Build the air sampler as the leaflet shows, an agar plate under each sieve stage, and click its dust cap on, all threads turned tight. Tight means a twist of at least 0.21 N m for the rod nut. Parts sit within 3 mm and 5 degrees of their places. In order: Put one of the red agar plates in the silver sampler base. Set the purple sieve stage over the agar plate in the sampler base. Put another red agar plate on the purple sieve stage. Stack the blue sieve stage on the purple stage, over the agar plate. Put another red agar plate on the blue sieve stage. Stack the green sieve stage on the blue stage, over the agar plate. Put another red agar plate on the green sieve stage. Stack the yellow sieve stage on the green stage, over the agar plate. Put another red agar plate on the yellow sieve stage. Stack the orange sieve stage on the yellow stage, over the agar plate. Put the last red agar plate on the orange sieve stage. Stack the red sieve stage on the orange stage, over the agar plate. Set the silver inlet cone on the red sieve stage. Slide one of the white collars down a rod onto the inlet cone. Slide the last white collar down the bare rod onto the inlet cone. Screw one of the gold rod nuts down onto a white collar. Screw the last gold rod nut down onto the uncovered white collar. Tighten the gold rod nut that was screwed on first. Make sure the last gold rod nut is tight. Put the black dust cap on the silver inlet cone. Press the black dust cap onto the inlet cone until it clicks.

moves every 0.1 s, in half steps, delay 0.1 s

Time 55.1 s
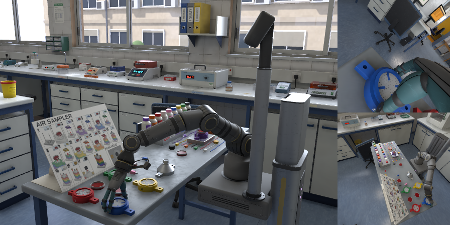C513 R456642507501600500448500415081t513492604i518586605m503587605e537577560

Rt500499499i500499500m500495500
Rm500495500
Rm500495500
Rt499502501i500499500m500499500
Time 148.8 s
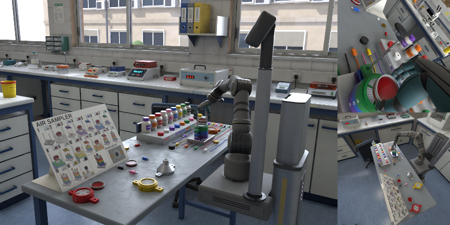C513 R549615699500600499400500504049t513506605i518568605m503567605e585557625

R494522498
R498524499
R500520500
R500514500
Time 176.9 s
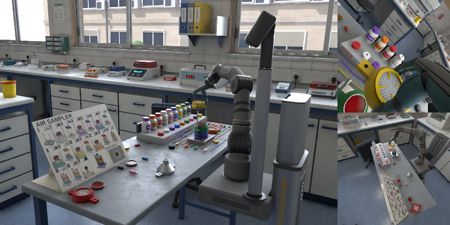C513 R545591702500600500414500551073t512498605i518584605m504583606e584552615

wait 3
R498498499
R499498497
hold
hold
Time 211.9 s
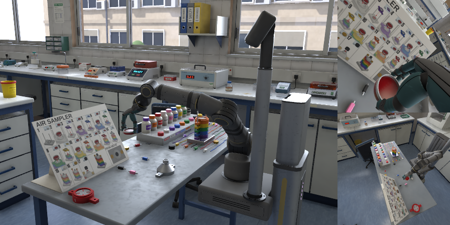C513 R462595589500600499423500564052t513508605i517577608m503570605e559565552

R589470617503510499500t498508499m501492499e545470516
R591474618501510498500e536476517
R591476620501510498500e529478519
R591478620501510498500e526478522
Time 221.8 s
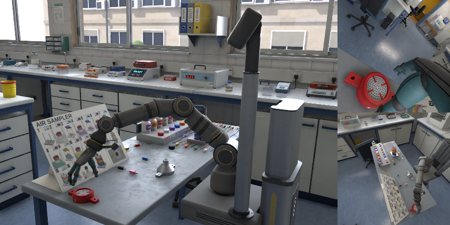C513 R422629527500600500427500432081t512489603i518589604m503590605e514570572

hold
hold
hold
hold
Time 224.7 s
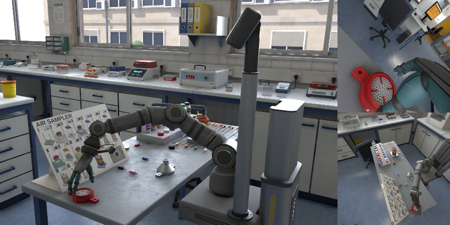C513 R421636526500600500450500413081t512489603i518589604m503590605e506579573

R502528501
R502514501
hold
hold
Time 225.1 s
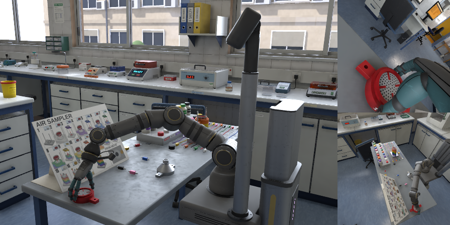C513 R421642526500600500451500413081t512489603i518589604m503590605e505582574

hold
Rt500509501i500495501m500495500
hold
Rt500508501i500499501m500495500
Rt500501500m500495500
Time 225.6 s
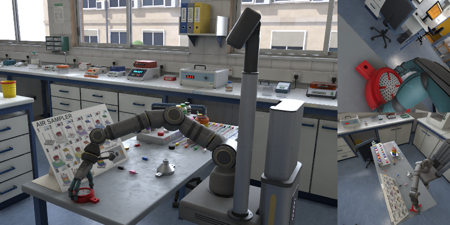C513 R421642526500600500451500413077t512496604i518586605m503585605e505582574

Rm500495500
Rt500506501i499494501m500499500
Rt500512501i499492501
Rt500514501i500492501m500499500
Rm500497500
Rt500511501i500493502
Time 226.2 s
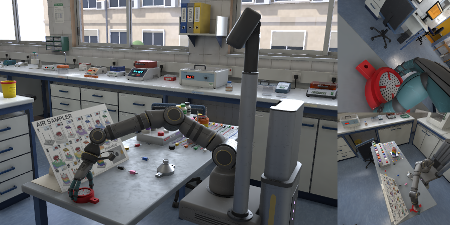C513 R421642526500600500451500413074t512498604i518585605m503585605e505582574

Ri499492502
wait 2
R501494503t501516501i500489502m500494500
R501490503t501519501i500487503m500493501
R501486503t501521500i499486502
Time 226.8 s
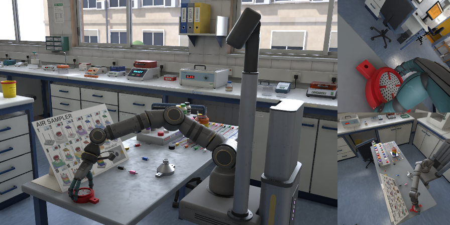C513 R421642526500600500451500413074t512498604i518585605m503584605e505581574

R500484500
R500486500i499486502m501493500
R502488501
R501492503
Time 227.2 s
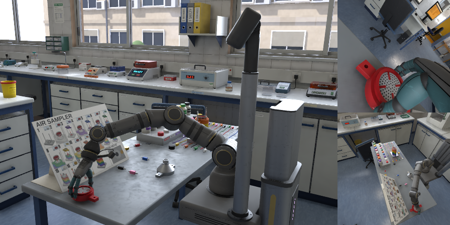C513 R421640526500600500451500413073t512499604i518585605m503584605e505581573

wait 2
R502498501
hold
R502494501500502500500
R501474503500506500500
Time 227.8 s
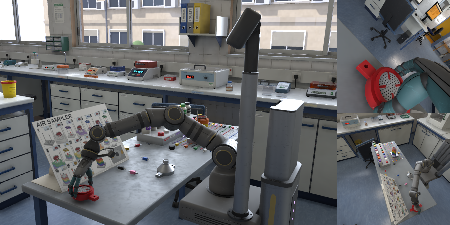C513 R421639526500600500450500413073t512499604i518585605m503584605e506580573

R504448506500510500500
R510412514500524500500
R519384524499538502500
R533372539499548502500
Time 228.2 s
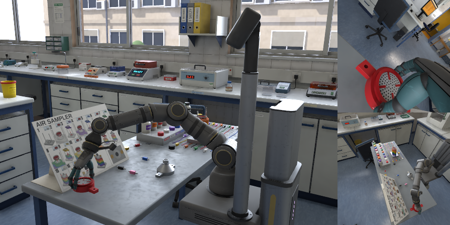C513 R422629527500600500442500418073t512499604i518585605m503584605e508576573

R546376555500550500500
R561392573500552500500
R569404585500552500500
R579420594501552498500
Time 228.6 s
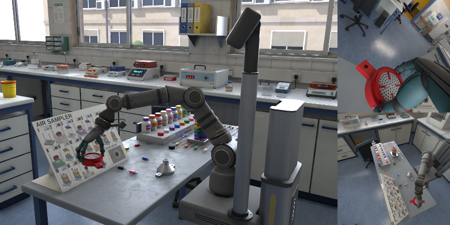C513 R432606539499600500417499444073t512499604i518585605m503584605e530556571

R583432600501552498500
R587446606501552498500
R590454609501552498500
R592462610501552498500
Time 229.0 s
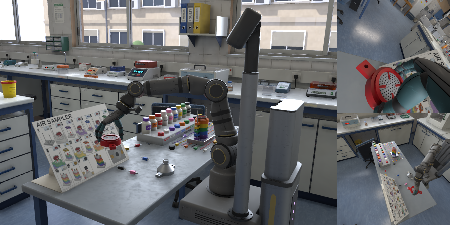C513 R448595557499600500403499474073t513499604i518585605m503584605e551548560

R591468612500552500500
R593474612498552499500
R593478614498552499500
R594482615501550498500
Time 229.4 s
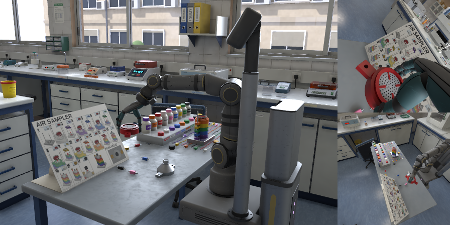C513 R465590577499600499400499507073t512499604i518585605m503584605e563548546

R593486614501550498500e521512452
R593490614501550498500
R590492611501550498500
R579496594501544498500
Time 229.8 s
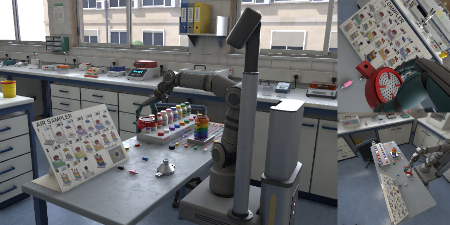C513 R482588597499600500407499538073t512499604i518585605m503584605e566550539

R560498575501534498500
R535498545501520498500
R515498523
hold
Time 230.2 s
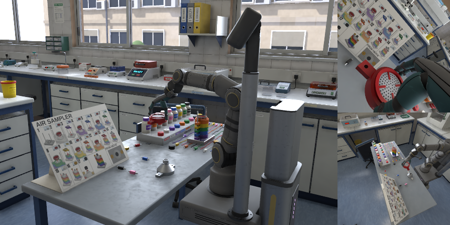C513 R490588606499600500414499552073t512499604i518585605m503584605e565551538

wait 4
R497500501
hold
hold
hold
R499500502
B500495500
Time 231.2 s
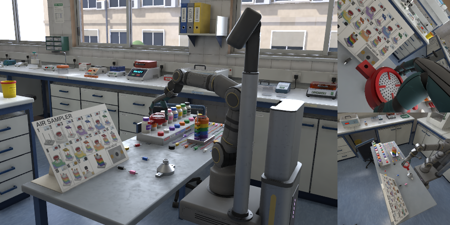C513 R490588607500600500415499552073t512499604i518585605m503584605e565551538

B500487500
B500477500
B500468500
B501460500
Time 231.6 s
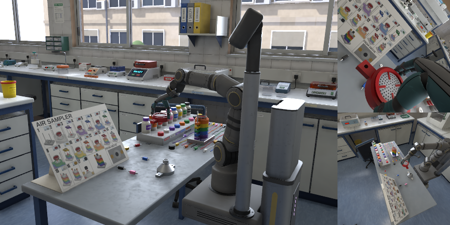C513 R494588614500600500415499552073t512499604i518585605m503584605e570551545

B501452500
B501445501
B500439501
B500435500
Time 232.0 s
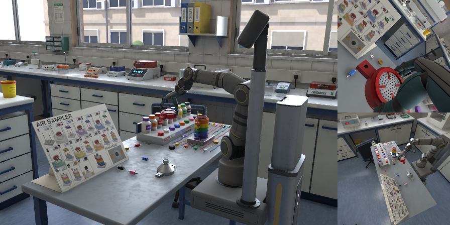C513 R505588634500600500414500552073t512499604i518585605m503584605e581551565

B500432500
B501430500
B501429501
B501430501
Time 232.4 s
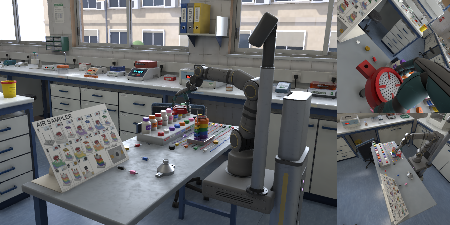C513 R520588659500600500414500552073t512499604i518585605m503584605e596551590

B500432500
B500435500
B501440500
B501445501
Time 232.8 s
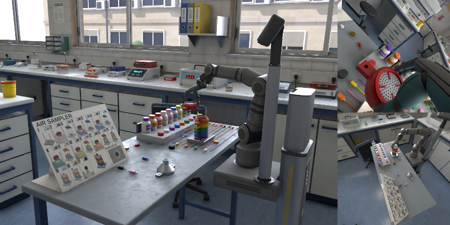C513 R533588681499600500414499552073t512499604i518585605m503584605e607551609

B501452501
B500459500
B500468500
B500477500
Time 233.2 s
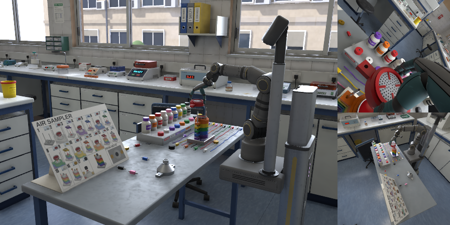C513 R543588698499600500414500552073t512499604i518585605m503584605e618551627

B500487500
hold
hold
hold
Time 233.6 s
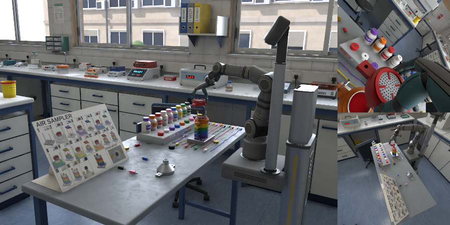C513 R545588702499600500414499552073t512499604i518585605m503584605e621551633

hold
hold
hold
R510500495498498499500
R519504490t500520500
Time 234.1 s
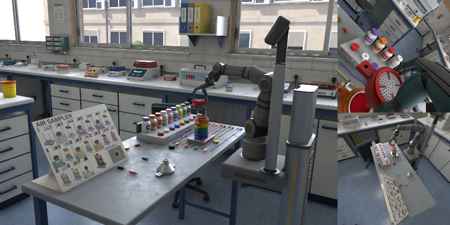C513 R545588701500600500414500552073t512499604i518585605m503584605e621551633

R524508487496496501500
R520512490
R513514494
R508518496
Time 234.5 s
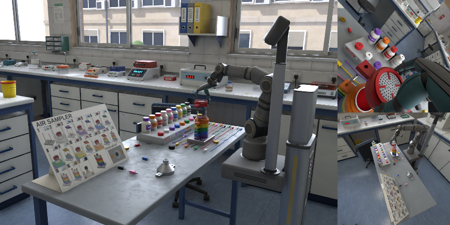C513 R549589699499600498413500550073t512499604i518585605m503584605e623552630

R504520499
R502522501
R501520503
R499518502
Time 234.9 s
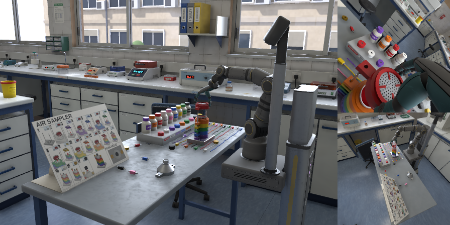C513 R550593699499600498413500550073t512499604i518585605m503584605e624552629

hold
hold
R499500502
R499500502
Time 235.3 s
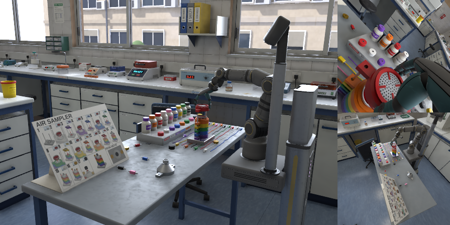C513 R550596699499600498413500550073t512499604i518585605m503584605e624552629

hold
R499502502
R499512502
R499528502
R499546502
R500556500
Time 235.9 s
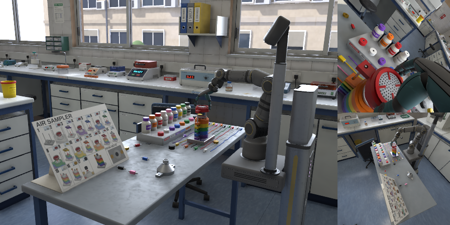C513 R550598699499600498413500550073t512499604i518585605m503584605e624552629

R500550500
R500536500
R499522502
R499512502
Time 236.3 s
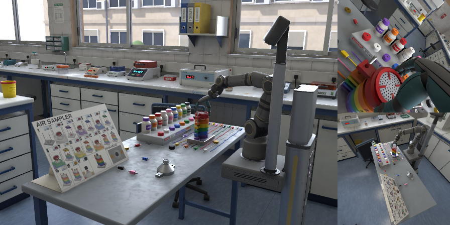C513 R550607699499600498413500550073t512499604i518585605m503584605e625552630

R499506502
hold
hold
hold
Re510498512
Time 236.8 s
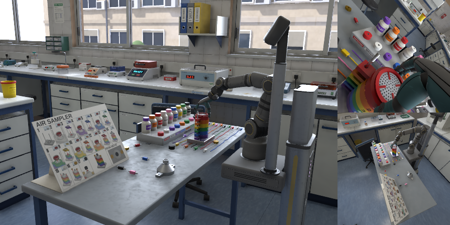C513 R550608699499600498413500550073t512499604i518585605m503584605e625552630

Re525496526
Re536496536
Re536496541
Re536498541
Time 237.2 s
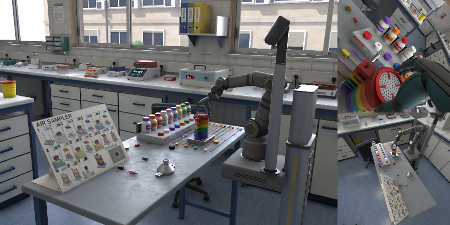C513 R550608699499600498413500550073t512499604i518585605m503584605e630551636

Re534500542
Re534502542
Re531504543
Re531504543
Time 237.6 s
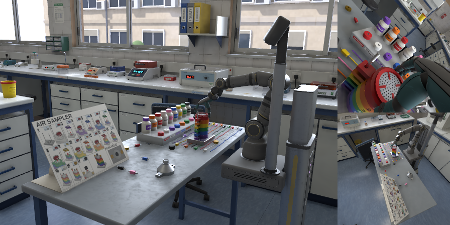C513 R550608699499600498413500550073t512499604i518585605m503584605e635551641

Re530506545
Rt501513501i499491502m500495500e527506544
Rt500503500i500498500m500499500
R499498502t500499500i500501500m500501500
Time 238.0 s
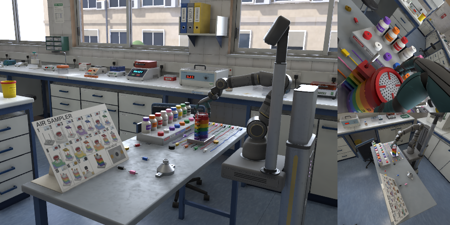C513 R550608699499600498413500550074t512498604i518585605m503584605e641552649

Rt500499500i500501500m500501500
R498490499t500498500i500501500m500502500
R496472494t500498500i500501500m500503500
R489454479500502500500t500492499i500503499m500504500
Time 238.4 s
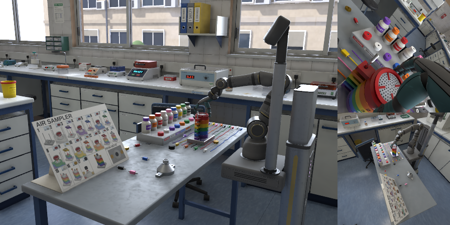C513 R550607698499600498413500550079t512496604i518588605m503586605e642553650

R471450440500506500500t500493499i500502500
R454456403501508498500t501496499
R441472374501510498500
R438486365500510500500
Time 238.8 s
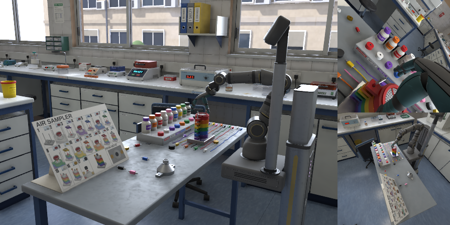C513 R543599683500600499416501554081t513488603i518588605m503590605e640552647

R437496362500510500500i500501500
R437502362498508499500e453486502
R435504362498508499500e439484510
R435506362497508501500
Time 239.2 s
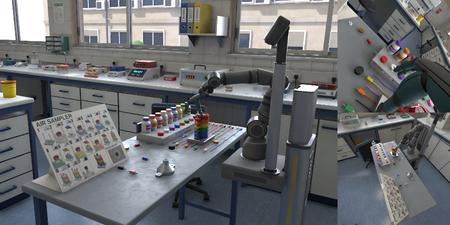C513 R533598661501600499419501558081t513489603i518589604m503590605e635551646

R435508362499510502500
R437512362499510502500
R436514364499510502500
R436518364497510501500
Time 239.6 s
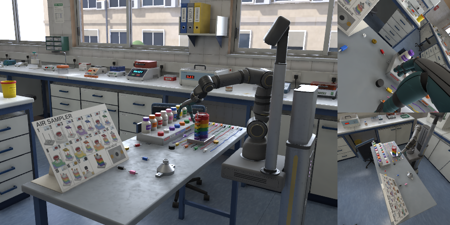C513 R521600636500600500422500563081t513489603i518589604m503590605e619548647

R436522364497510501500
R438530367500510500500
R439540369500510500500
R442552373500510500500
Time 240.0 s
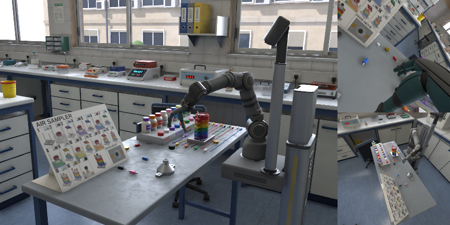C513 R509604611501600500426501568081t513489603i518589604m503590605e593552648

R446570380499508502500
R454584398499508502500
R466590428499508502500
R481580459
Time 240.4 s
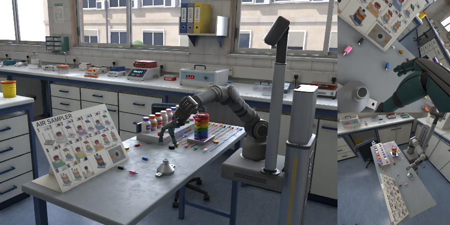C513 R500617590501600500431500572081t513489603i518589604m503590605e573567634

R491550484
hold
R499502502500500500500
hold
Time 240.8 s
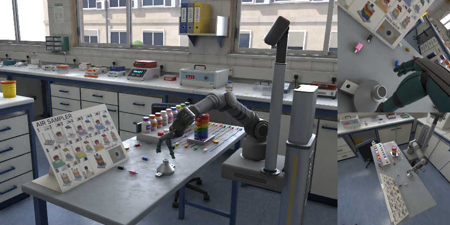C513 R498626586500600500432500573081t513489603i518589604m503590605e569574629

hold
hold
R499510502t500506502i499494501m500496500
R499522502t500511502i499488501m500490500
R499532502t500513501i500486501m500488500
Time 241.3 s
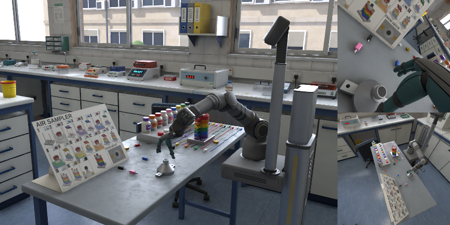C513 R498626586500600500432500573081t513490603i518587605m503589605e569574629

R501532504t500510500i500488500m500488500
R501526503t500507500i500489500m500488500
R499518502i500496500m500488500
Rt500502498i500495500m500495500
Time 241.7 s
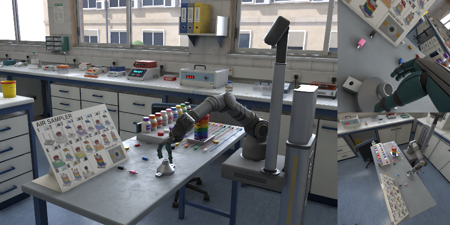C513 R498632587500600500432500573052t513505606i518569606m503572605e568575629

Rt500508499m500496500
R501500503t500503500i500496500
Ri500499500
Rt499500500
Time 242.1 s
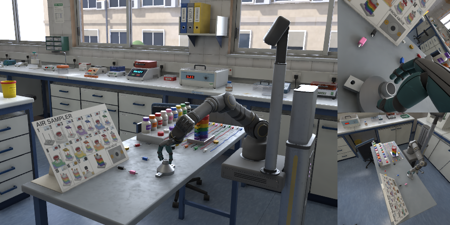C513 R498633587500600500432500573043t513510605i518565606m503566605e568576629

Rt500507499i500496499m500498499
Rt500505500i500494500m500495500
Rt500505500
Rt500504500i500496500m500496500
Rt500504500i500495500m500495500
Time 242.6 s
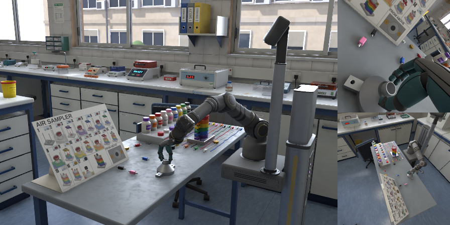C513 R498633587500600500432500573034t513514604i517560605m503562605e568575629

Rt500504500i500495500m500495500
Rt500504500i500495500m500495500
Rt500504500i500495500m500495500
Rt500504500i500499500m500495500
